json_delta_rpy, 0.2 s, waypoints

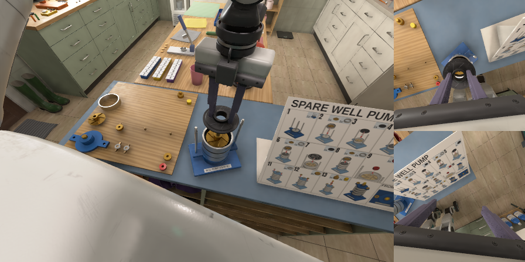R 360 -400 1202, 0 0 -100, -48 -88 0, 128. L 403 71 1066, 0 0 -100, -1 -100 0, 41. Base. Head 23 54. Camera 137 28 1358, 54 23 -81, 39 -92 0

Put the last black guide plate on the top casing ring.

{"right": {"position": {"x": -0.1, "y": -0.1, "z": 0.0}}, "left": {"position": {"x": 0.4, "y": -0.9, "z": -15.0}, "rotation": {"roll": 0.1, "pitch": 0.0, "yaw": 0.0}, "grip": 0.25}, "head": {"pan": -0.1, "tilt": -0.1}}
